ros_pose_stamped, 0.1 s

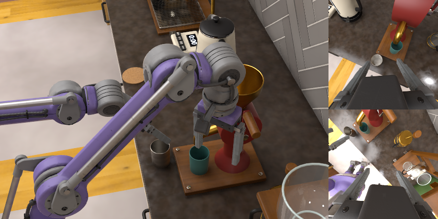R 355 -449 382, 0 0 -100, 0 -100 0, 80. L 469 -199 192, 49 -19 -85, -30 -95 4, 80. Camera -265 -761 1204, 57 41 -71, 55 -83 -4
right_pose: {position: {x: 0.3546, y: -0.4487, z: 0.3818}, orientation: {x: 1.000, y: 0.000, z: 0.000, w: 0.000}}
right_gripper: {position: 0.0800}
left_pose: {position: {x: 0.4694, y: -0.1988, z: 0.1917}, orientation: {x: 0.951, y: -0.143, z: 0.269, w: 0.060}}
left_gripper: {position: 0.0800}

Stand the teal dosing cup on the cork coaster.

right_pose: {position: {x: 0.3547, y: -0.4487, z: 0.3817}, orientation: {x: 1.000, y: 0.000, z: 0.000, w: 0.000}}
left_pose: {position: {x: 0.4796, y: -0.2354, z: 0.1560}, orientation: {x: 0.930, y: -0.171, z: 0.317, w: 0.072}}
